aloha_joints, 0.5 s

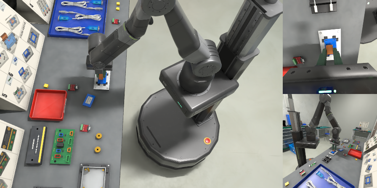R joints 24 41 100 0 39 -82, 427 -238 52, 0 0 -100, -85 53 1, 18. Torso joints 452. Base. Camera 690 396 1162, -30 -36 -88, -85 52 7
[0.426, 0.721, 1.745, 0.002, 0.680, -1.434, 0.17, 0.452, 0.000, 0.000, 0.000]

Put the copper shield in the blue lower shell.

[0.423, 0.734, 1.758, 0.002, 0.653, -1.431, 0.00, 0.452, 0.000, 0.000, 0.000]
